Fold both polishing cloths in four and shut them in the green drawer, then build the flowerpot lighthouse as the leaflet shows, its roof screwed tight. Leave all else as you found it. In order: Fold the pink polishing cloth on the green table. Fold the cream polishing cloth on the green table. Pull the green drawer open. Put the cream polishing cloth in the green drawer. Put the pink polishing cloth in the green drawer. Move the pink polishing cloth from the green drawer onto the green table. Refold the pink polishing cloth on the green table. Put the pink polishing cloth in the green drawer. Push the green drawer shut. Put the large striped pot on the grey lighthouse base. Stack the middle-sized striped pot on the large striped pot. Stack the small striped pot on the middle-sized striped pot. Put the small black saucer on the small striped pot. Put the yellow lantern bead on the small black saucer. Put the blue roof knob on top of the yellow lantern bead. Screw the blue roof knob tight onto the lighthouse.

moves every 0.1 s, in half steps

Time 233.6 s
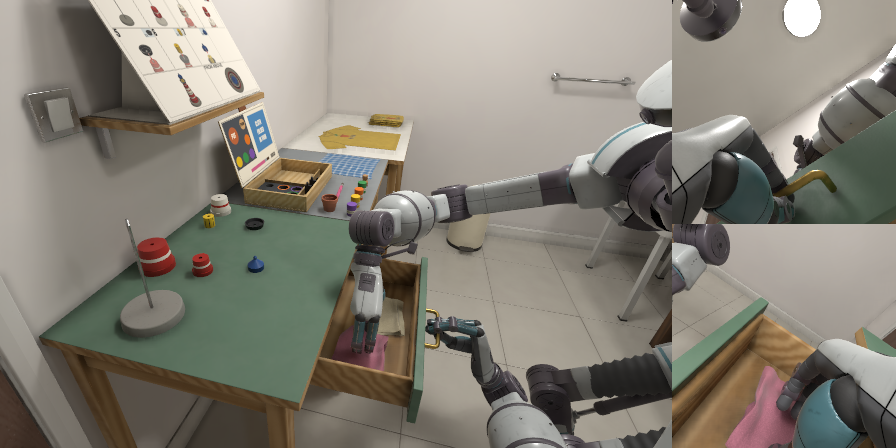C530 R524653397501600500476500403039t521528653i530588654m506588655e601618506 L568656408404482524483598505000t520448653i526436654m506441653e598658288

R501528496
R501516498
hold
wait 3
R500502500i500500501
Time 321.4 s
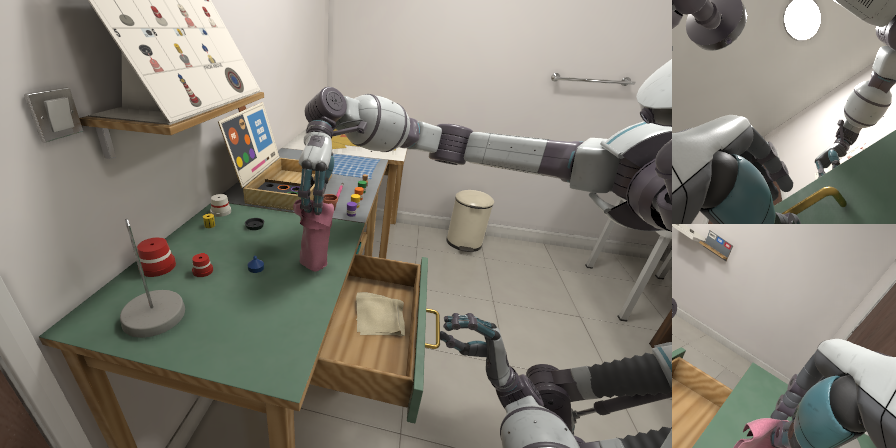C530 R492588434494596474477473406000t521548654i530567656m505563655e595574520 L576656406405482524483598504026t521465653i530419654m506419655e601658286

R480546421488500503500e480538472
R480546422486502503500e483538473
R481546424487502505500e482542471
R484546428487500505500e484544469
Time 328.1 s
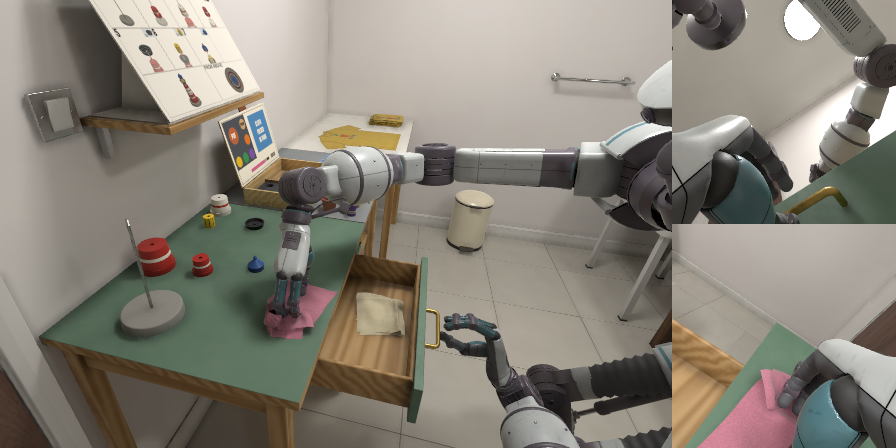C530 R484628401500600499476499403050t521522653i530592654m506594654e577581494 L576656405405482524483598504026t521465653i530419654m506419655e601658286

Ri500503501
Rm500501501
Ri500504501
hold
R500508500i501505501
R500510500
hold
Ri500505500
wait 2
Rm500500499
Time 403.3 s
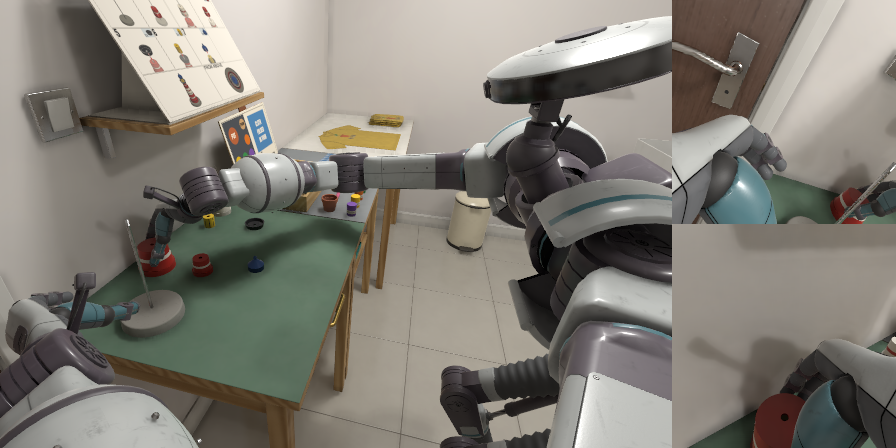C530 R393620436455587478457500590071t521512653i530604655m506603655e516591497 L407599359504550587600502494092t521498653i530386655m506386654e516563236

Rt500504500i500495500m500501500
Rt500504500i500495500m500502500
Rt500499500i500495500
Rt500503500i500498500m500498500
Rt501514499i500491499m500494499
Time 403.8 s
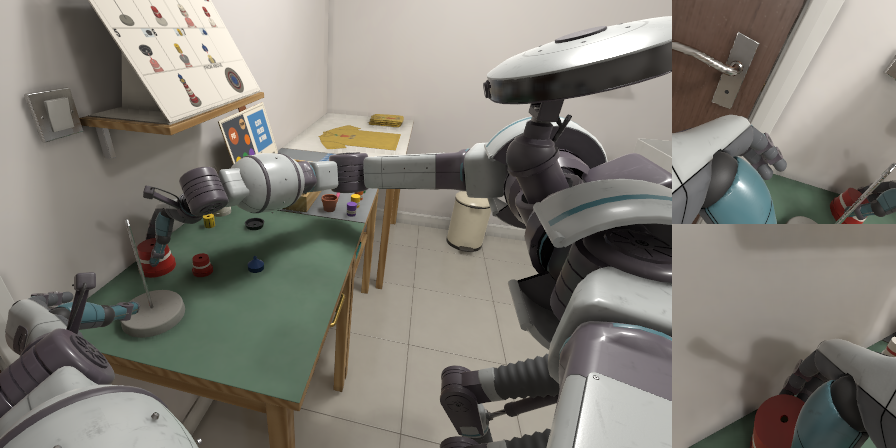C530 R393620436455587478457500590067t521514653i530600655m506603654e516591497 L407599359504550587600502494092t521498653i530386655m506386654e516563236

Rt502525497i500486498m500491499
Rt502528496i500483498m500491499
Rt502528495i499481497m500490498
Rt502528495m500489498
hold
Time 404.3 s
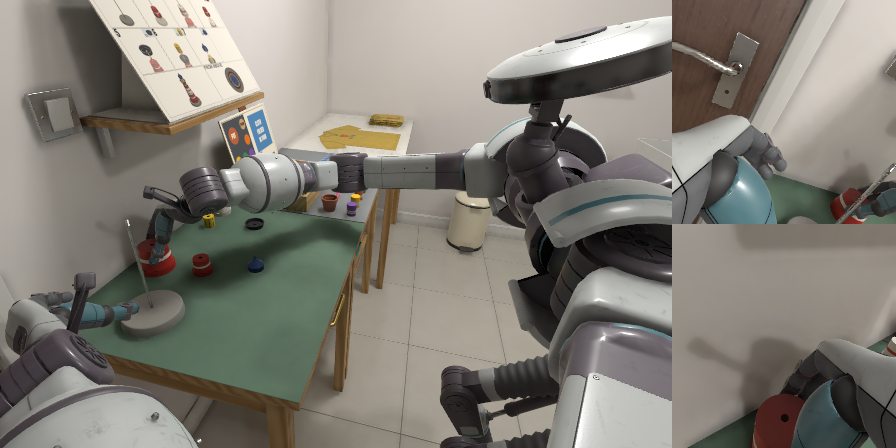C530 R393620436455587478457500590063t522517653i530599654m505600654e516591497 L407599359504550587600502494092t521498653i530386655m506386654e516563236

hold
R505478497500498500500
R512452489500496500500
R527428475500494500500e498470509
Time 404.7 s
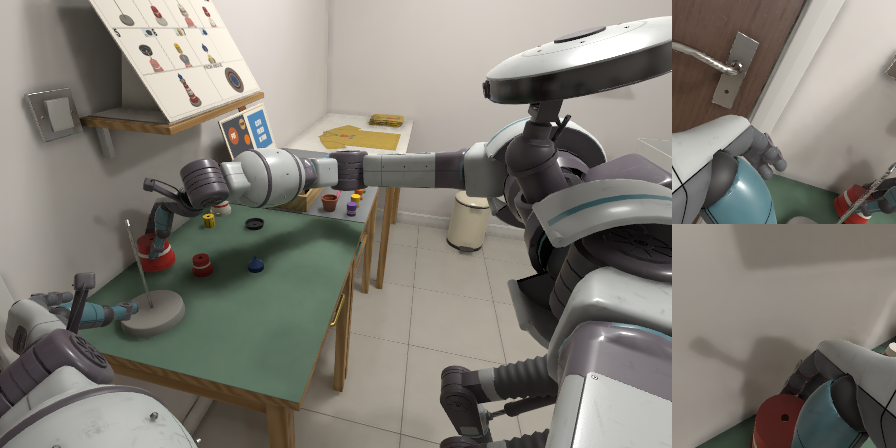C530 R394614434455587477455500589062t522517653i530599654m505600654e516589498 L406599359504550587600502494092t521498653i530386655m506386654e516563236

R544420462500492500500e499466511
R556420451500490500500e499468511
R560430445500488500500e498474507
R563438441500486500500e497476503
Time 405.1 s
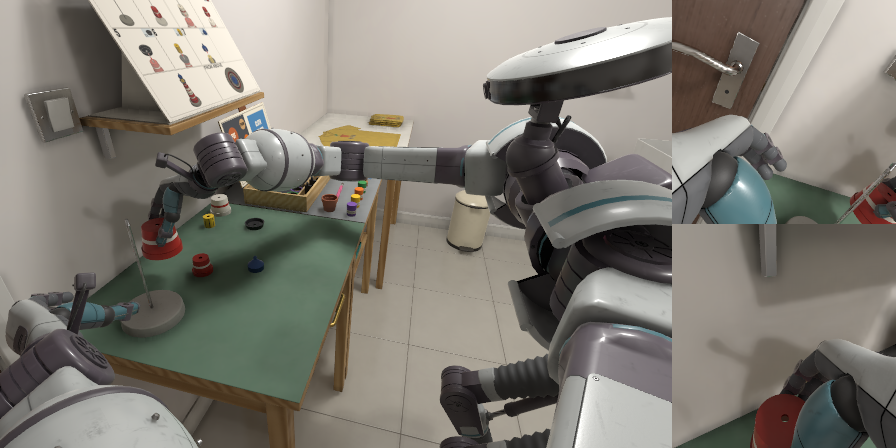C530 R406598424456586474448499586062t522517653i529599654m505600654e516583500 L407599359504550587600502494092t521498653i530386655m506386654e516563236

R568444435500486498500e496478499
R570446433500486498500e492478494
R567446431500486498500t501528495e489478488
R564442434500486498500e486474485
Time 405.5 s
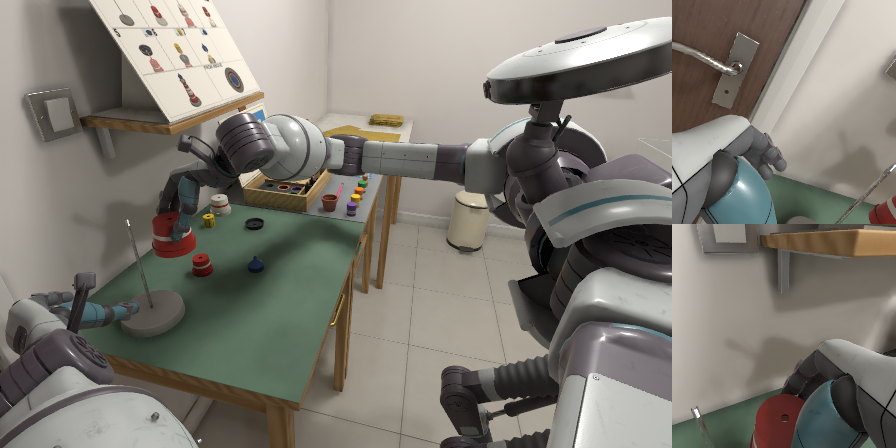C530 R421586409459586470440500580062t522517653i529599654m505600654e514578499 L407599359504550587600502494092t521498653i530386655m506386654e516563236

R558436436500484498500e485472483
R548426436500484500500e481462476
R534416440500484500500e478454470
R512408451500482498500e480446472
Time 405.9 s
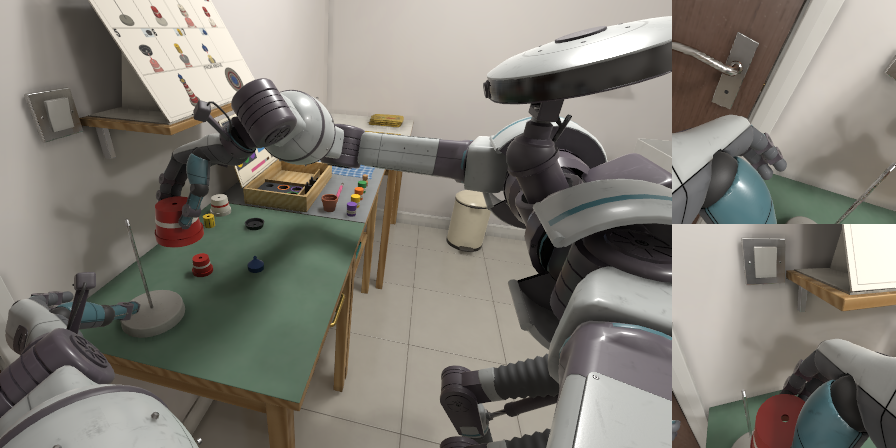C530 R430570396463586466431499572062t521517653i529599654m505600654e510570494 L407599359504550587600502494092t521498653i530386655m506386654e516563236

R486406462500482498500e483446473
R456410480500482500500e485448475
R432428492500480500500e488458478
R418466500500480500500
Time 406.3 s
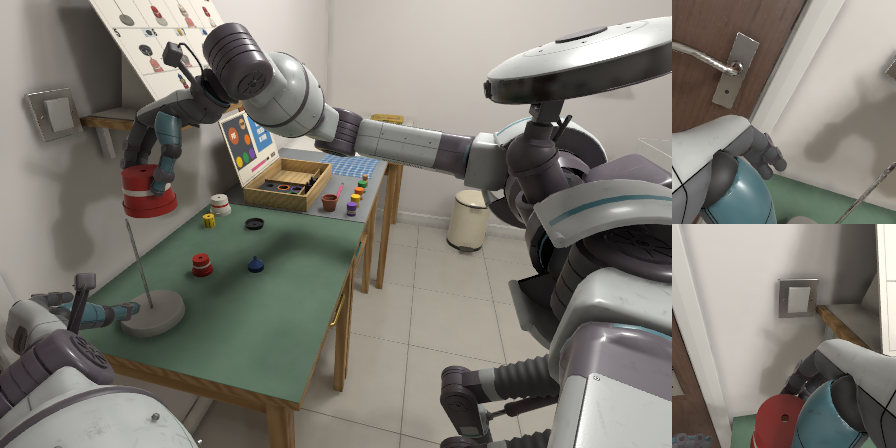C530 R420553392469587461421500562062t521517653i529599654m505600654e507559488 L407599359504550587600502494092t521498653i530386655m506386654e516563236

R418506502498482500500
R441540503499490502500
R470558503499496502500
R492568502e508542515
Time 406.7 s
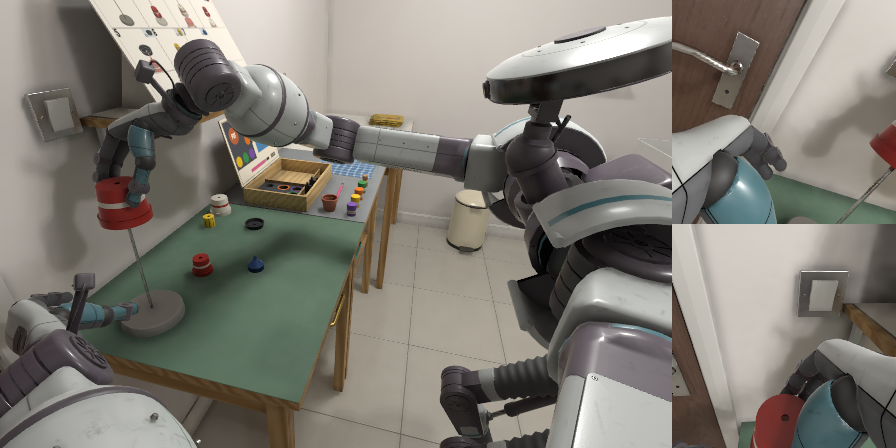C530 R410562392473587459417500556062t521517653i529599654m505600654e506564486 L406599359504550587600502494092t521498653i530386655m506386654e516563236

R500566502e511540518
R500560502e510536514
R500548500t500528495m501490498e506528509
R500528500
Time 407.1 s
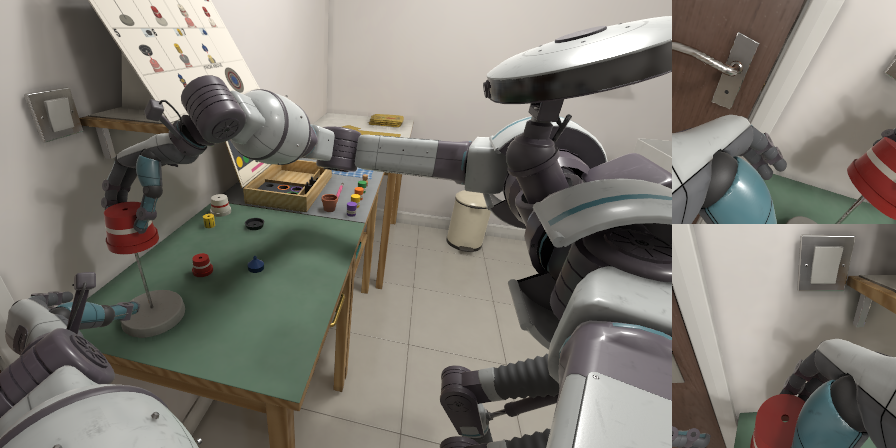C530 R410573392472587459417500556062t521517653i530599654m505600654e508571489 L406599359504550586600502494092t521498653i530386655m506386654e516563236

R500508500
hold
hold
hold
R500500500
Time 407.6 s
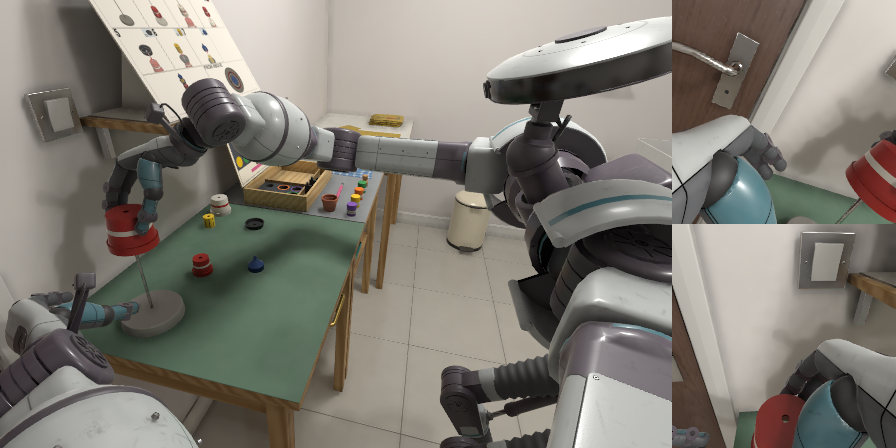C530 R410574392472587459417500556063t520517653i530599654m506601654e508572489 L406599359504550587600502494092t521498653i530386655m506386654e516563236

R500502500
R496506499
R494508500
R496508501
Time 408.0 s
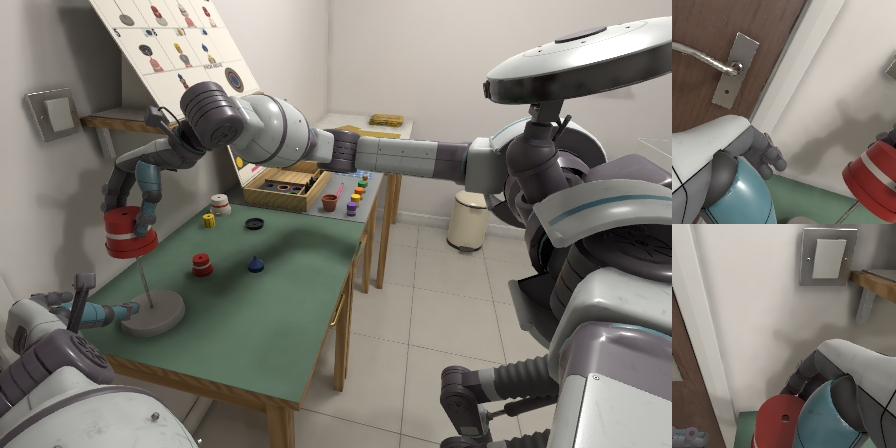C530 R409575392472587459417500556063t520517653i530599654m506601654e508572489 L406599359504550586600502494092t521498653i530386655m506386654e516563236

R500510500
R500510500t503528495
R500510500
R500508500
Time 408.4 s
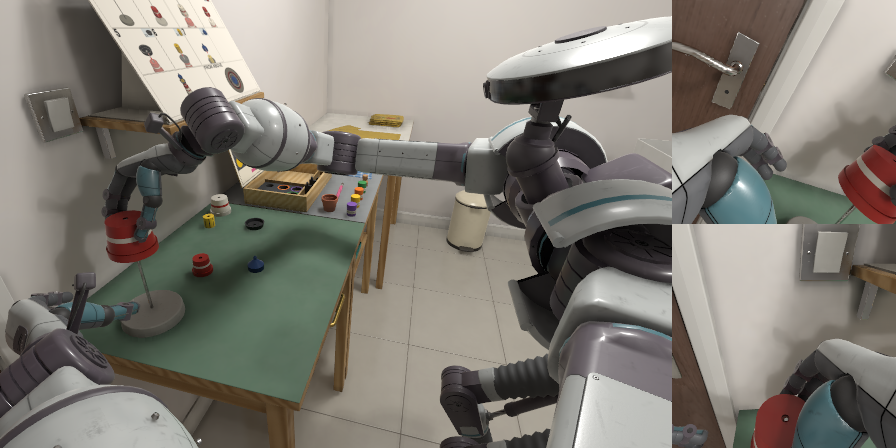C530 R409577392472587459417500556063t521517653i530599654m506601654e508574489 L406599359504550587600502494092t521498653i530386655m506386654e516563236

R500508500
R500504502
hold
hold
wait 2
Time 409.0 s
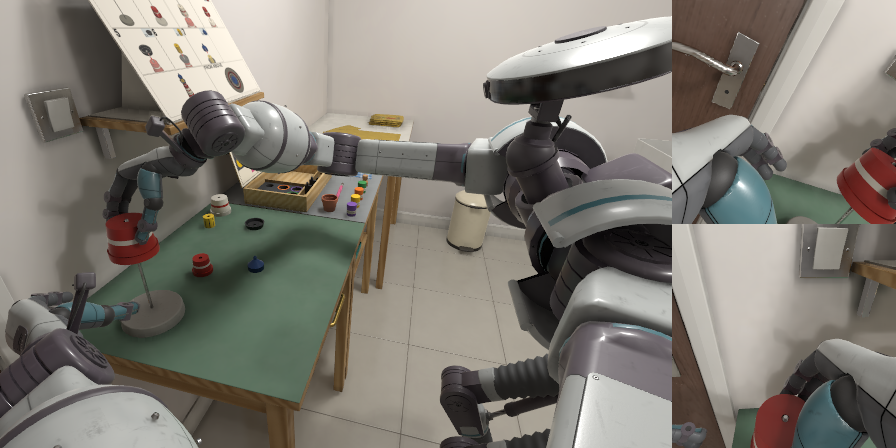C530 R409578392472587459417500556063t521517653i530599654m506601654e508575489 L406599359504550587600502494092t521498653i530386655m506386654e516563236

R500528500
R500556500e508530508
R500580500e511538510
R500586500e513544509
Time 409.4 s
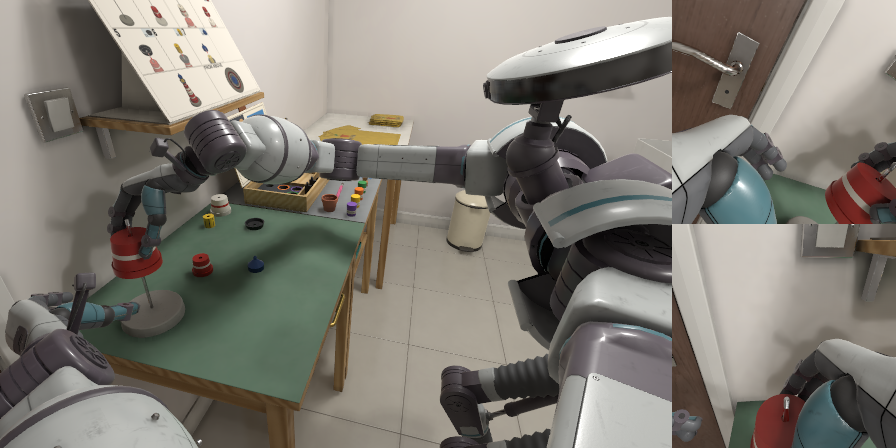C530 R409589392472587459417500556063t521517653i530599654m506601654e509580490 L406599359504550586600502494092t521498653i530386655m506386654e516563236

R502590500e515552509
R502588500e517552508
R502578500e514544505
R500566500e511534503
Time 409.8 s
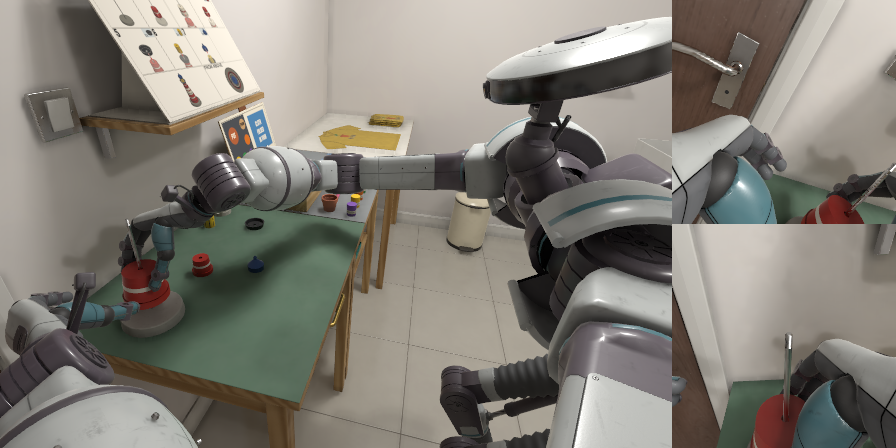C530 R409607392472587459417500556063t521517653i530599654m506601654e512590491 L406599359504550586600502494092t521498653i530386655m506386654e516563236

R500544500e509522502
R500524500e504510501
Re502504501
Rt502521497i500486498m501492499
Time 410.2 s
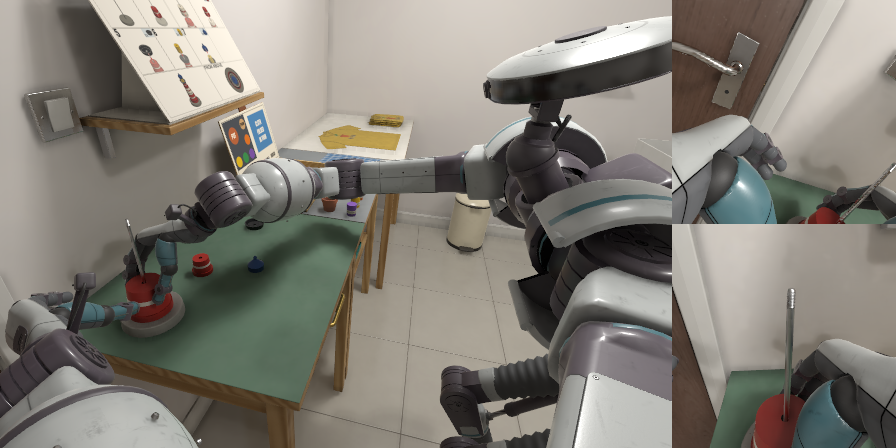C530 R409614392472587459417500556063t521517653i530599654m506601654e513593491 L407599359504550587600502494092t521498653i530386655m506386654e516563236

R500502500t500507500i500495500m500497500
Rt499500500i500501500m500501500
Rt499500500
Rt499500500i500501500m500501500
Rt500499500i500501500m500501500
Rt500497500i500503500m500503500
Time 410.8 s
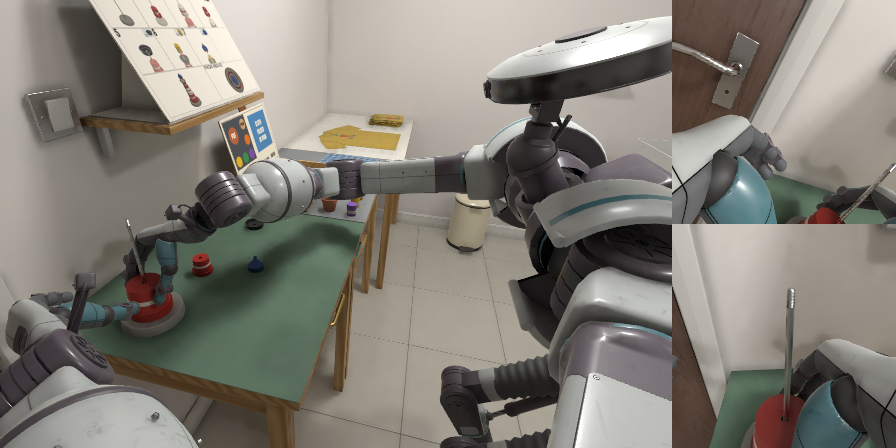C530 R409614392472587459417500556068t521514653i530601655m506603654e513593491 L407599359504550587600502494092t521498653i530386655m506386654e516563236

R500500500t500493500i499507500m500507500
Rt500491500i500508500m500508500
Rt500495500i500505500m500505500
Rm500501500
R500500500
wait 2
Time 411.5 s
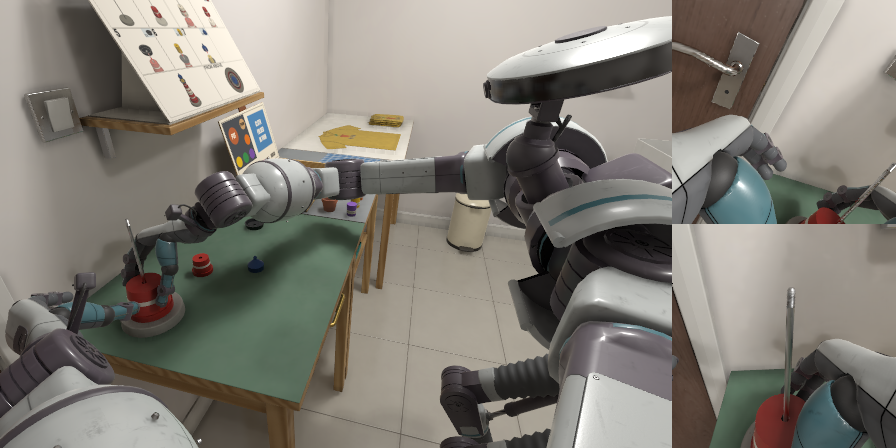C530 R409614392472587459417500556082t521507653i530609655m506609654e513594491 L407599359504550587600502494092t521498653i530386655m506386654e516563236

R513488519
R527478541t501502500i500498500m500498500
R536470559500502500500i500499500m500499500e530488554
R538472567498508500500t501509500i500495500m500497500e533486556
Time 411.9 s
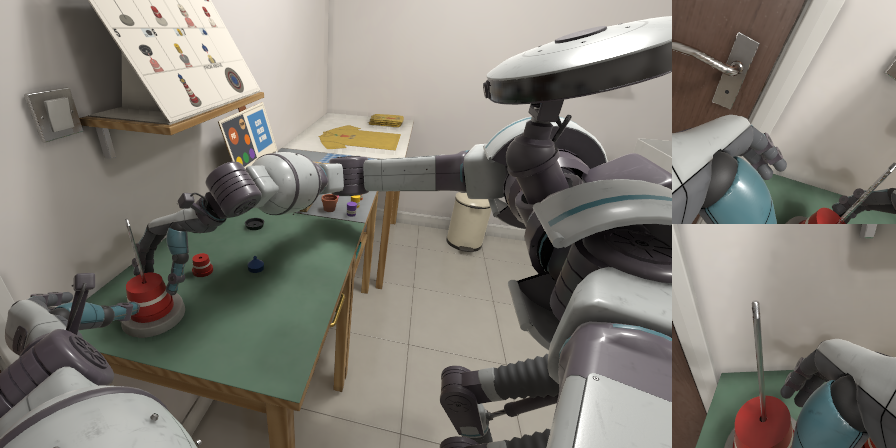C530 R413610400471587459418499557080t521508653i530608655m506608654e517592498 L406599359504550587600502494092t521498653i530386655m506386654e516563236

R534476570498516500500t500502500i500498500e531490550
R527484574500522500500t500505500i500496500m500497500e529496542
R522490585500528502500t499498500i500501500m500499500e531498540
R518496596500534502500e533500539
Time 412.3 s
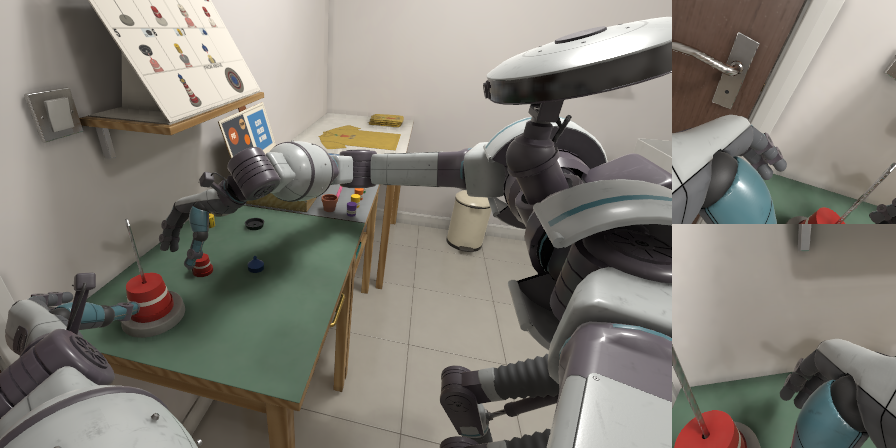C530 R419606416464586463428499569072t522512653i530604655m506606654e524591509 L406599359504550587600502494092t521498653i530386655m506386654e516563236

R514502604500536502500t500498500i500501500e532502537
R510506605498536500500e531502533
R508508605498536500500e533502533
R508508605500536502500e530502529
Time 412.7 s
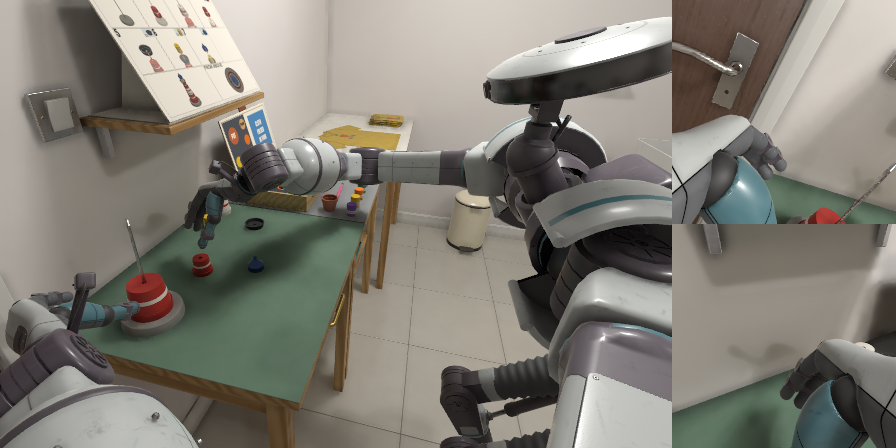C530 R422607439454585473448499586075t521511653i530606655m506606654e532592517 L406599359504550587600502494092t521498653i530386655m506386654e516563236

R508506605500536502500e530502528
R506508604500536502500e527502524
R506508604500536502500e526500522
R508510603500536502500e526502522
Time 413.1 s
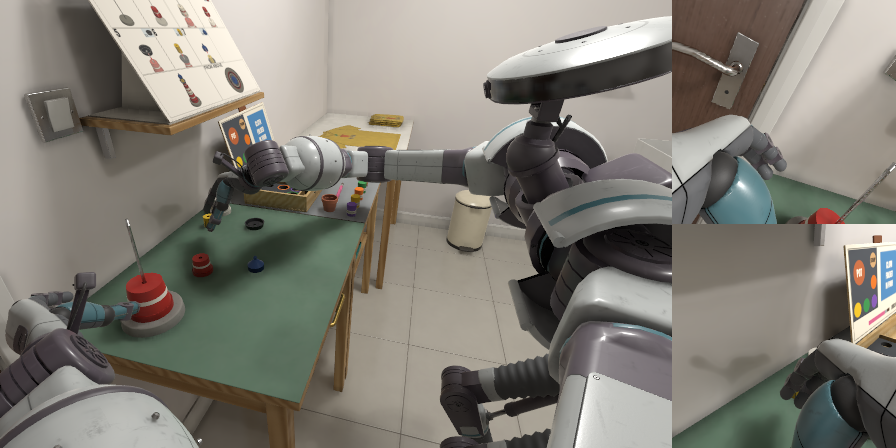C530 R423608462447584485472499596075t521511653i530606655m506606654e538592522 L407599359504550587600502494092t521498653i530386655m506386654e516563236

R508508603500534502500e524500521
R506510604500534502500e523502519
R506510604500536502500e520502515
R503512602500534502500e518500512
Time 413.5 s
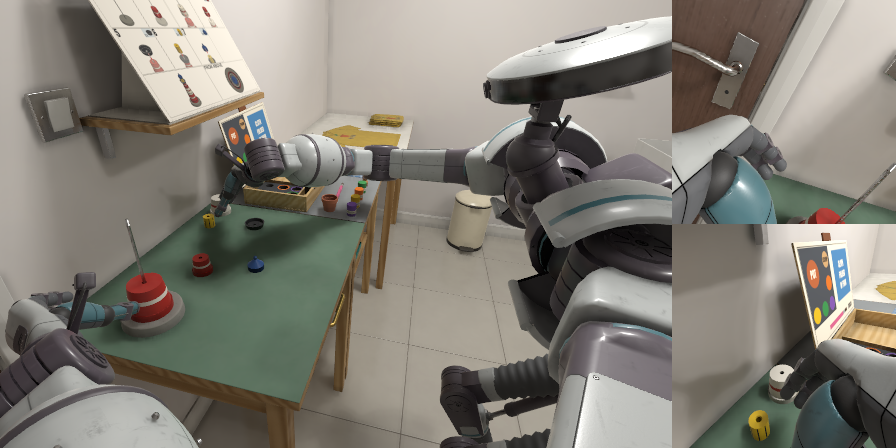C530 R424610485444583499498500600075t521511653i530606655m506606654e544593527 L407599359504550587600502494092t521498653i530386655m506386654e516563236

R501514603500534502500e513502509
R498514598500532502500e508502506
R497512577500526502500e505502503
R497508554500518502500e502500501
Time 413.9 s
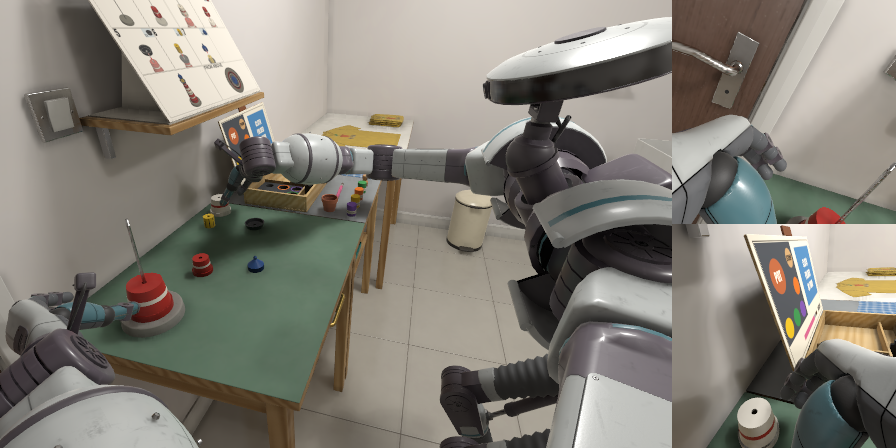C530 R424613506444582511520501598075t521511653i530606655m506606654e546593529 L406599359504550586600502494092t521498653i530386655m506386654e516563236

R499504527500510500500
R500502508502504500500
R500498498
hold
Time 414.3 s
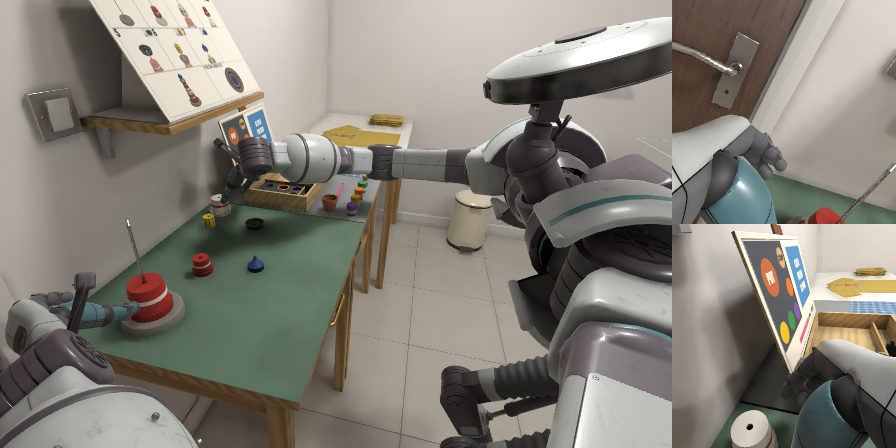C530 R424614510444582514524500597075t521511653i530606655m506606654e546593528 L407599359504550587600502494092t521498653i530386655m506386654e516563236

hold
hold
R483512506t500503500i500497500m500497500
R468526510t500505500m500498500
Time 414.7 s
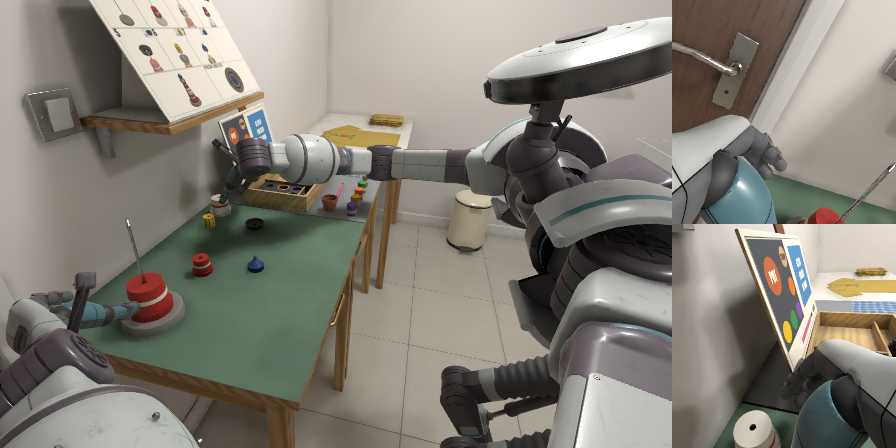C530 R422615511444582514525500597072t522512653i530604655m506605654e546593528 L407599359504550587600502494092t521498653i530386655m506386654e516563236

R457534511t500501500i500499500m500499500
R457532511t500502500i500499500m500499500
R462528512t500499500e482502484
R469524508
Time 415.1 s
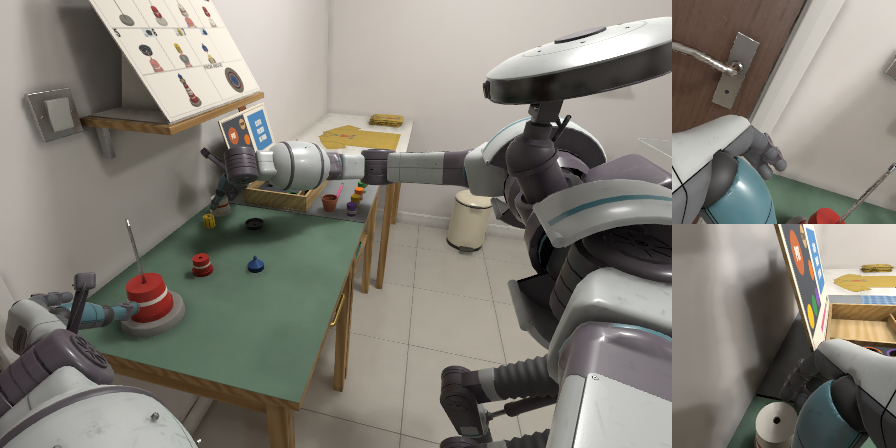C530 R413622513445582514525500597069t522514653i530603655m505603655e541595524 L406599359504550586600502494092t521498653i530386655m506386654e516563236

R481514507
hold
hold
Rt500501500i500498500m500498500
Rt500505500i500495500m500495500
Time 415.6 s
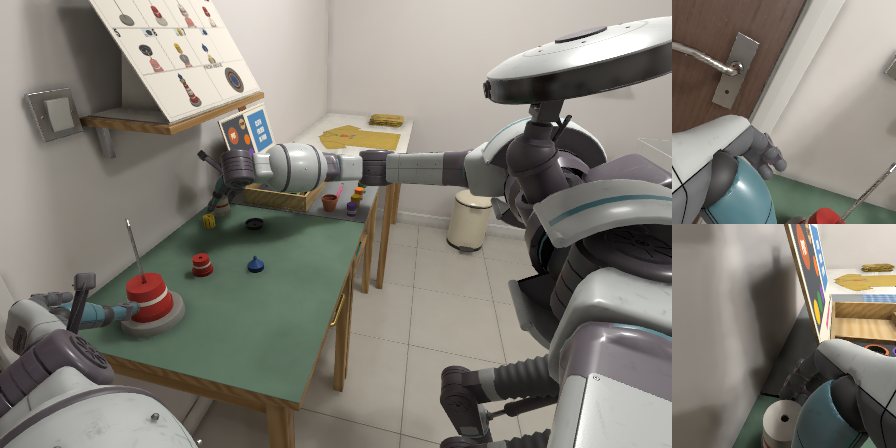C530 R412623513444582515525500597068t522513653i530603655m506602655e540596522 L407599359504550587600502494092t521498653i530386655m506386654e516563236

Rm500495500
R500500500i500495500m500495500
Rt500504500i500495500m500495500
Rt500504500i500495500m500495500
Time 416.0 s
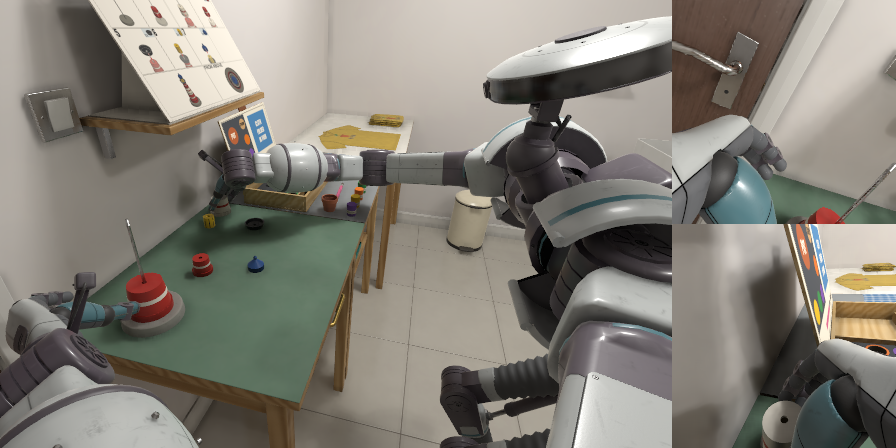C530 R412623514444582514524500597057t522518653i530596655m506595655e540596523 L406599359504550586600502494092t521498653i530386655m506386654e516563236

Rt500504500i500495500m500495500
Rt500504500i500495500m500495500
Rt500499500i500495500m500499500
Ri500495500
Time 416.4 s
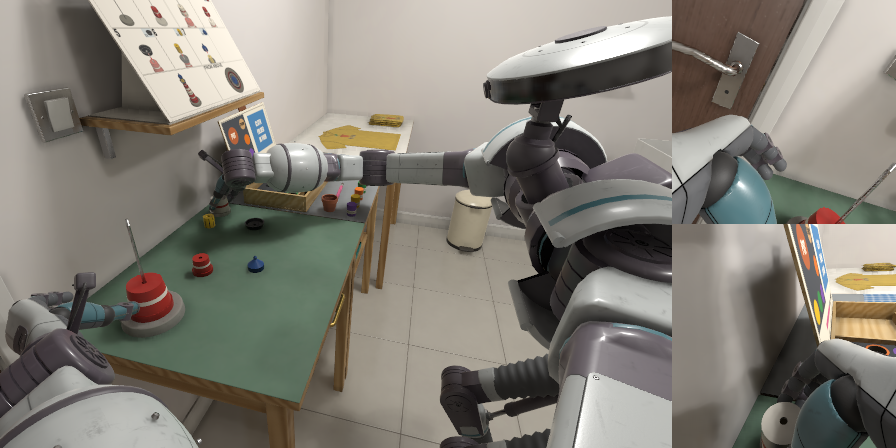C530 R412623513444582514524500597050t522520654i530591655m506592655e540596523 L407599359504550587600502494092t521498653i530386655m506386654e516563236

Rt500501500i500499500m500499500
Rt500512499i500495499m500495499
Rt501523496i500489497m500492498
Rt502530494i500483496m500490497
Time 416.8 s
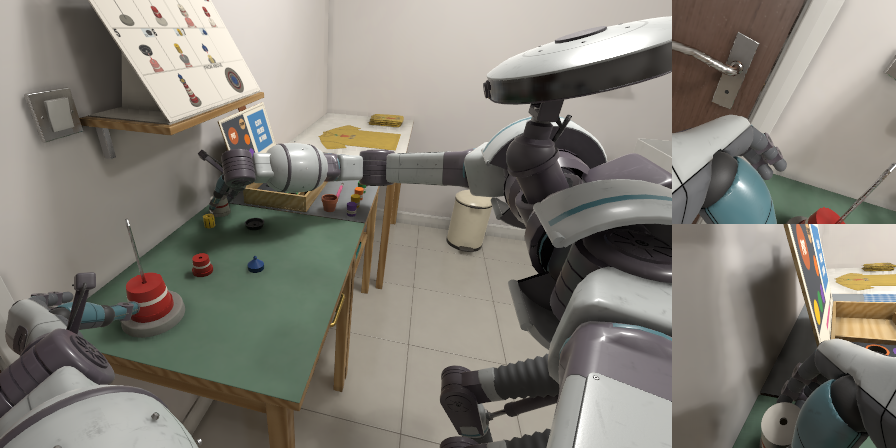C530 R412623513444582514524500597047t522522653i530589654m505591655e540596523 L407599359504550587600502494092t521498653i530386655m506386654e516563236

Rt502528494
Rt502528494i500482496m501489497
hold
hold
R504478491
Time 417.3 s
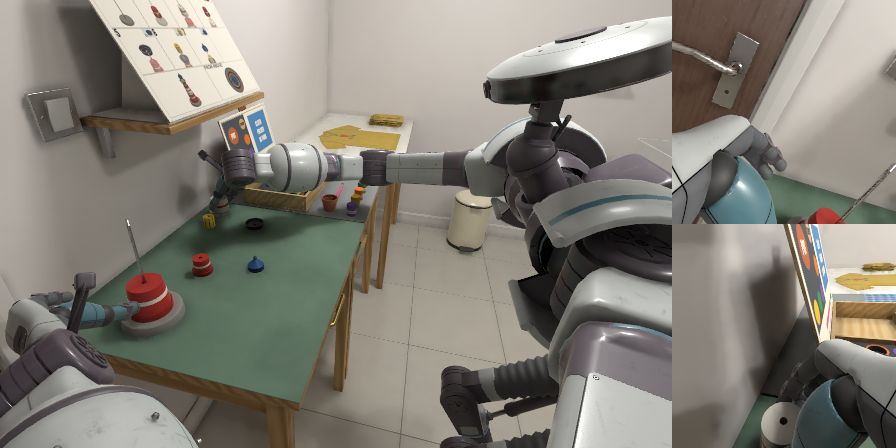C530 R412623513444582514524500597046t522522653i530588655m506590655e540596523 L406599359504550586600502494092t521498653i530386655m506386654e516563236

R508454482500496500500
R516436459500494500500e498476507
R527436437500492500500e495476505
R533446417500490500500e491484498
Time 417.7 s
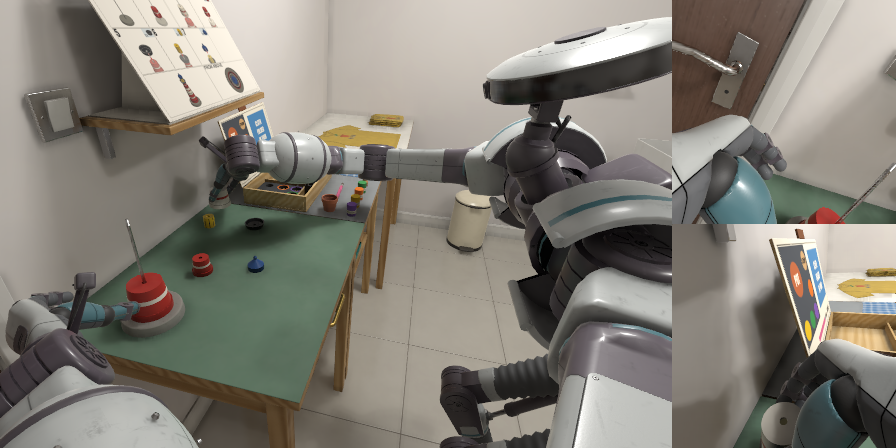C530 R416610503443581511520500598046t522522653i530588655m506590655e539592524 L407599359504550587600502494092t521498653i530386655m506386654e516563236

R536462406500488498500e490496492
R537476400500488498500e486502487
R536484396500490498500e481504480
R533486395500490498500e475506475
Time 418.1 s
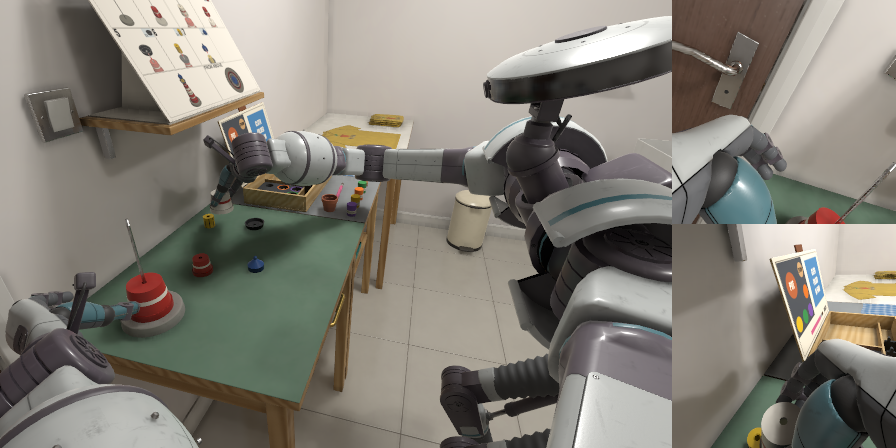C530 R424604481443582507512500599046t522522653i530588655m506590655e537591521 L407599359504550587600502494092t521498653i530386655m506386654e516563236

R531488393500488498500e470480479
R528484392500488498500e466442486
R525476395500490500500e461414485
R521470396498490499500e460408479
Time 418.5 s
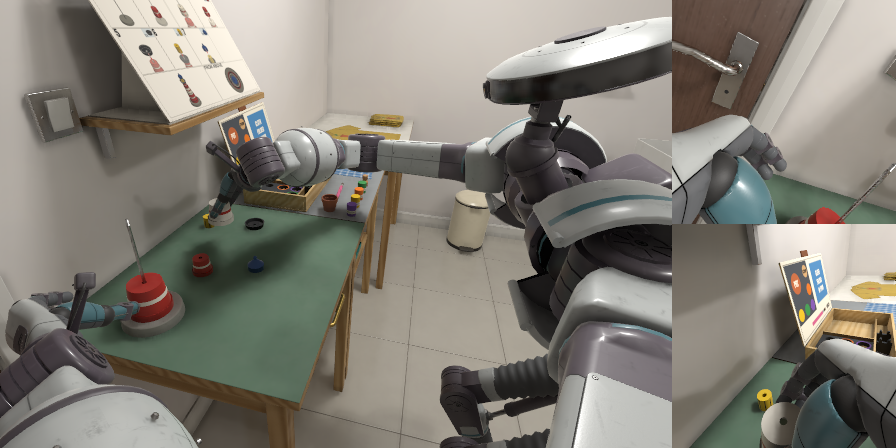C530 R430600458442581503504499600046t522522653i530588655m506590655e530582517 L407599359505550587600502494092t521498653i530386655m506386654e516563236

R515464397498488499500e457410470
R510456401500488498500e457414461
R506450402499488496500e454420450
R501442405500488498500e458428447
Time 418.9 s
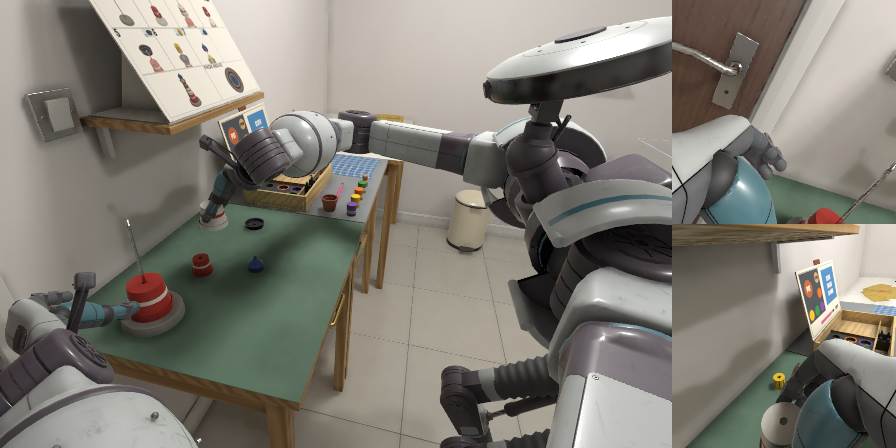C530 R432591437442582498495500600046t522522653i530588655m506590655e520563509 L406599359505550586600502494092t521498653i530386655m506386654e516563236

R498440410500488498500e461434444
R494432413500490498500e465434443
R491430416498490499500t503529493e471422443
R487428417498488500500e482394445
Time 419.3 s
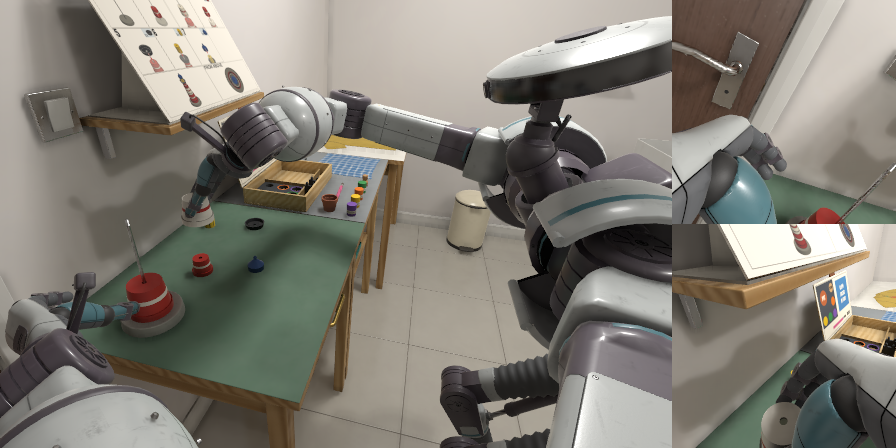C530 R430577418443582493488500599046t522523653i530588655m506590655e513548497 L406599359505550587600502494092t521498653i530386655m506386654e516563236

R482426420500488500500e493372442
R473424424500488500500e496384435
R461430427500488500500e490428435
R442444432498488500500e481466435
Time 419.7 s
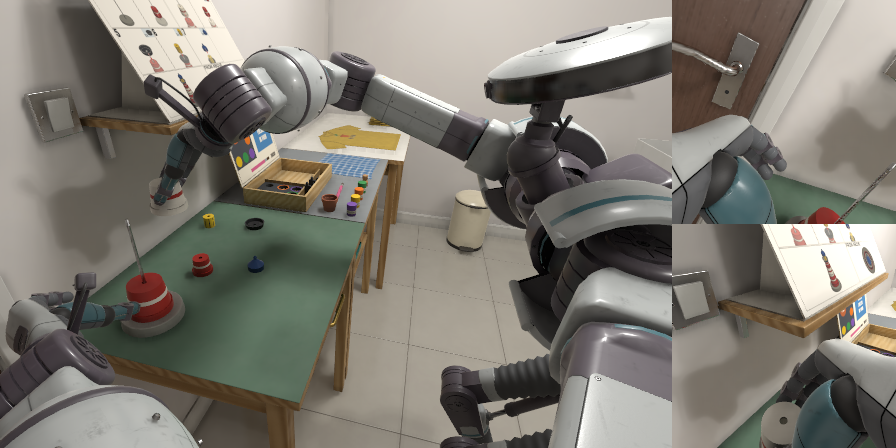C530 R423561401444582488479500598046t522523653i530588655m506590655e510526483 L407599359504550587600502494092t521498653i530386655m506386654e516563236

R426462443498488500500e477486436
R426492459500490500500e479504450
R438522475500494502500e481520466
R465548490499496502500e487528489
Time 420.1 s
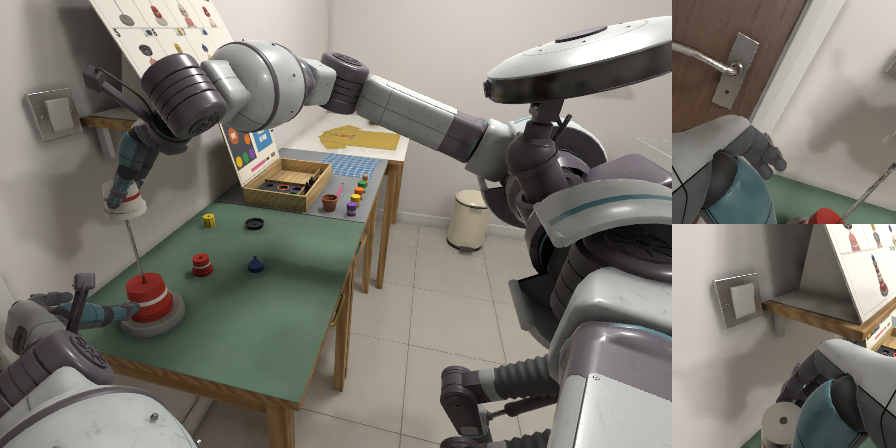C530 R409561392446583485473500596046t522523653i530588655m506590655e506525471 L406599359504550587600502494092t521498653i530386655m506386654e516563236

R487562499
R499560504
R501552504
R502530500
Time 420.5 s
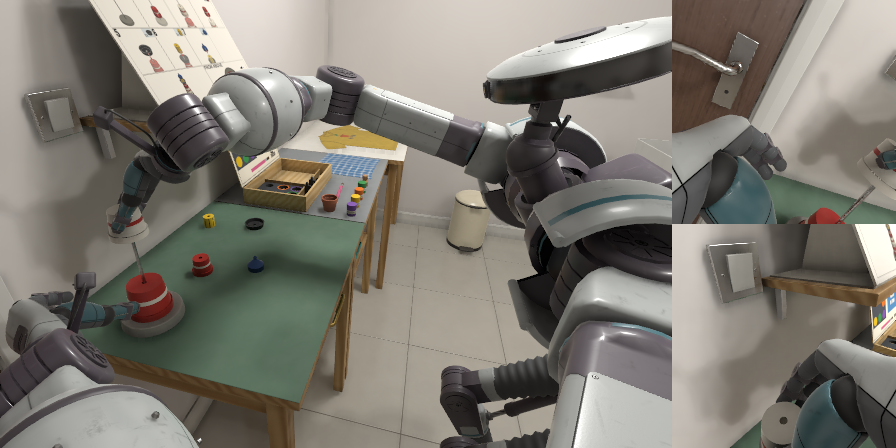C530 R409573392445582484473500596046t522523653i530588655m506590655e504532472 L406599359504550586600502494092t521498653i530386655m506386654e516563236

hold
hold
R500498502
hold
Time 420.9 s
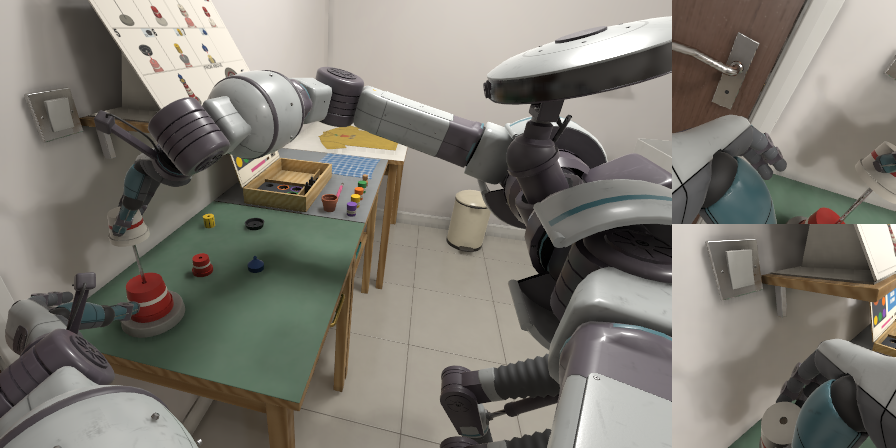C530 R409573392445582484473500596046t522523653i530588655m506590655e504533472 L407599359504550587600502494092t521498653i530386655m506386654e516563236

hold
hold
R500500500
R500500502
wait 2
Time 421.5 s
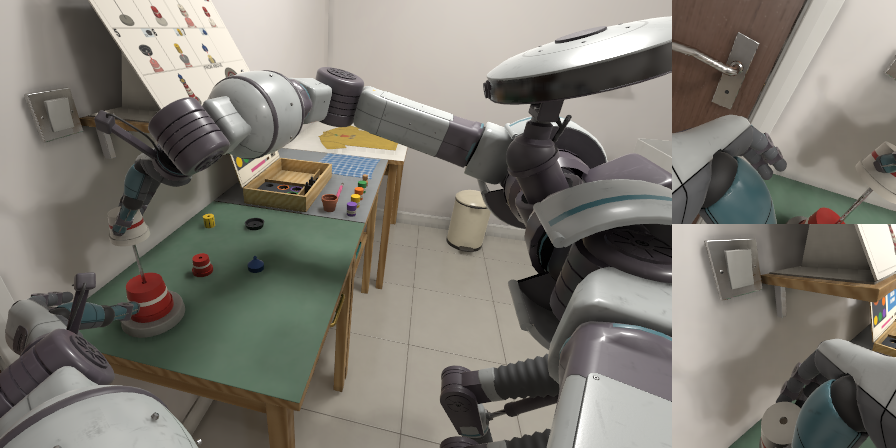C530 R409573393445582484473500596046t522523653i530588655m506590655e504533473 L406599359504550587600502494092t521498653i530386655m506386654e516563236

hold
R501502498
R503506497
R503510497
R502510500
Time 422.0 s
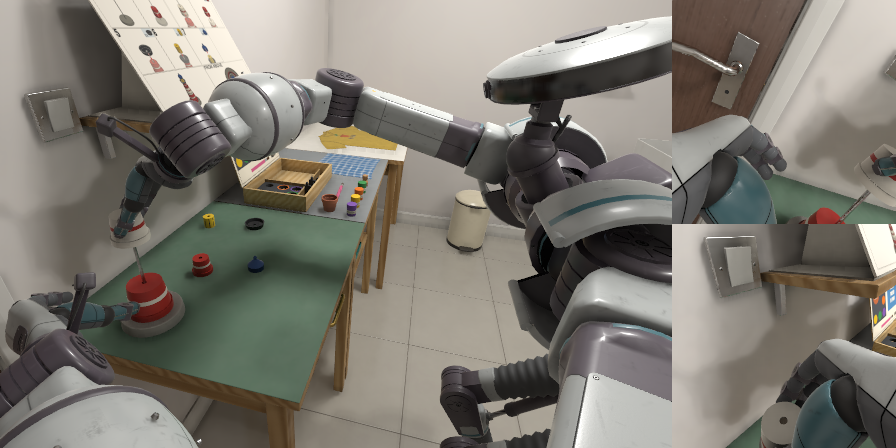C530 R409575392445582484473500596046t522523653i530588655m506590655e504534472 L407599359504550587600502494092t521498653i530386655m506386654e516563236

R502510500e500498498
R500510500
R500508498
R500510500
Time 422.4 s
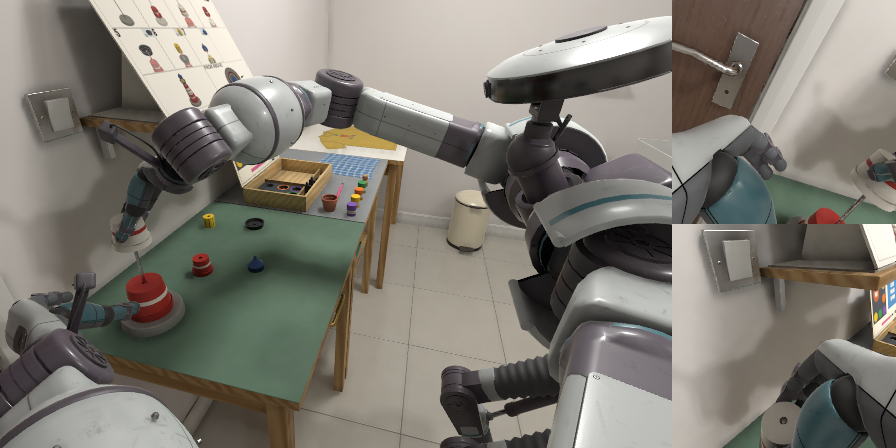C530 R409577392445582484473500596046t522523653i530588655m506590655e504535472 L407599359504550587600502494092t521498653i530386655m506386654e516563236

R500510500
hold
hold
hold
hold
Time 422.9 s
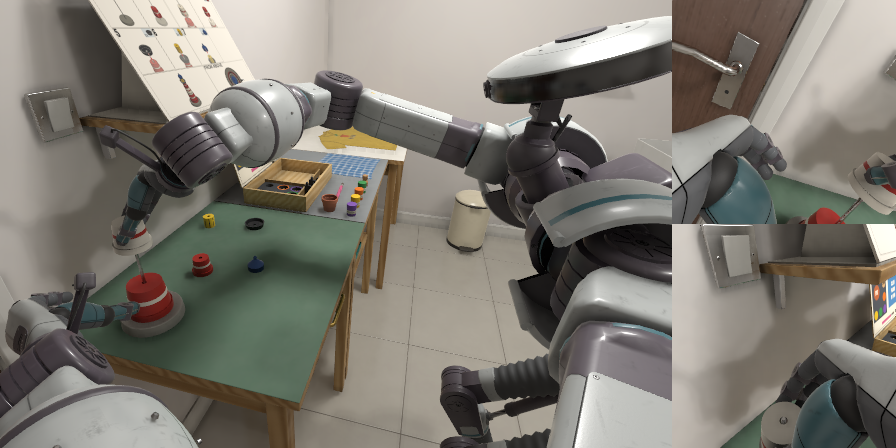C530 R409578392445582484473500596046t522523653i530588655m506590655e504535472 L407599359504550587600502494092t521498653i530386655m506386654e516563236

hold
R502500500
hold
hold
R500504500
